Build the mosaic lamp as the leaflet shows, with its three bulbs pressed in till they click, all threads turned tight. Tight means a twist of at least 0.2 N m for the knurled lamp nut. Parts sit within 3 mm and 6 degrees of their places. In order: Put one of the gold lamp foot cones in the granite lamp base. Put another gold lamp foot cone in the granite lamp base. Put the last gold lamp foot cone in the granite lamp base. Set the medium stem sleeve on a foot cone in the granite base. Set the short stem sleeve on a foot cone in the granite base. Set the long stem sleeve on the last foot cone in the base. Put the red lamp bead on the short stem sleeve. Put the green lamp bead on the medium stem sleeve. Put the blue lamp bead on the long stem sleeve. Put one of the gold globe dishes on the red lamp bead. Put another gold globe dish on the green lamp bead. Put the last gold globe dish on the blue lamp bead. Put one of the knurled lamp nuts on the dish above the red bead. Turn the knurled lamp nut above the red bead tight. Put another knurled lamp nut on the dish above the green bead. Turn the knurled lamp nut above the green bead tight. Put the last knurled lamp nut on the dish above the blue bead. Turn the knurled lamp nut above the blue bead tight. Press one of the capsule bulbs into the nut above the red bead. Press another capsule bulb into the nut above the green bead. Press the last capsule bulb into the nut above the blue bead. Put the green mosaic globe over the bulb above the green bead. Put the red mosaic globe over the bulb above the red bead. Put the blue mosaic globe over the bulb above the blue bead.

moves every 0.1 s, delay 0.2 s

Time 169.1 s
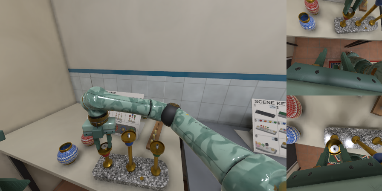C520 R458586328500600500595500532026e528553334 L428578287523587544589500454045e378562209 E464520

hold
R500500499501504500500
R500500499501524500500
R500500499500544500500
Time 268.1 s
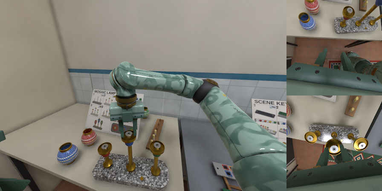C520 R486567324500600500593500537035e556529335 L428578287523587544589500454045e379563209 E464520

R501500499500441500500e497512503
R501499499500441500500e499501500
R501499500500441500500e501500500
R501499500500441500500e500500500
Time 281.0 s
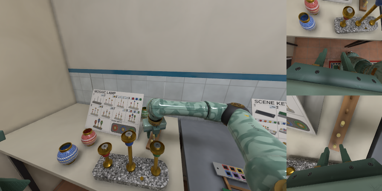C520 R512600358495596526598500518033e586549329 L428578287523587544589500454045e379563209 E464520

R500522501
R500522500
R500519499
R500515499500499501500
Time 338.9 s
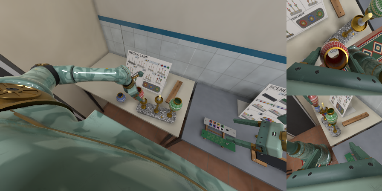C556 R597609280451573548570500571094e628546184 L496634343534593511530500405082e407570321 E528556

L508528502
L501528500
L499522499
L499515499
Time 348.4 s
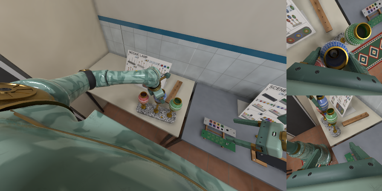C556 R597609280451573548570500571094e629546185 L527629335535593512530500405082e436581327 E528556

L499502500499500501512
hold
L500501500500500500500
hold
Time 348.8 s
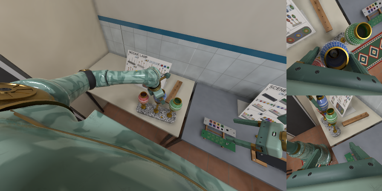C556 R597609280451573548570500571094e628546184 L527629335534593511530500405094e436581326 E528556

hold
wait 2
L499487500
L500475500
L500468500
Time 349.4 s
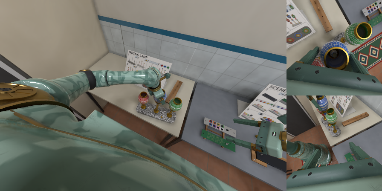C556 R597609280451573548570500571094e628546184 L527629335534593511530500405094e436580327 E528556

L499467499
L490466497
L480467494500500499500
L468470493
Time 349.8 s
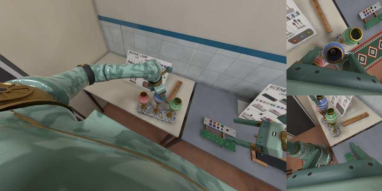C556 R597609280451573548570500571094e628546184 L527615335534593511530500405094e435573331 E528556

L462473493500500500486
L465478494
L474484495499500502500
L487492497
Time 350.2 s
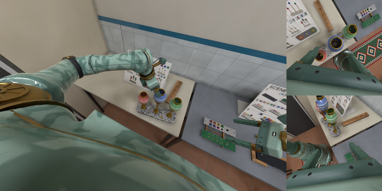C556 R597609280451573548570500571094e629546184 L513603332535593512531501405080e421565331 E528556

L496497499
hold
hold
hold
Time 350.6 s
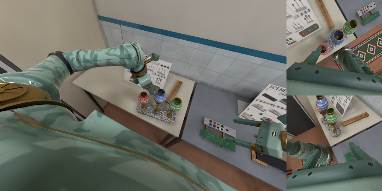C556 R597609280451573548570500571094e628546184 L508600331534593511531500405080e418562331 E528556

hold
hold
hold
hold
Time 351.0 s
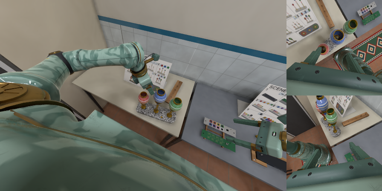C556 R597609280451573548570500571094e628546184 L508600331534593511531500405080e418562331 E528556

hold
hold
hold
hold
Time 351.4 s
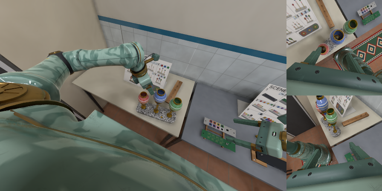C556 R597609280451573548570500571094e628546184 L508600331534593511531500405080e418562331 E528556

done
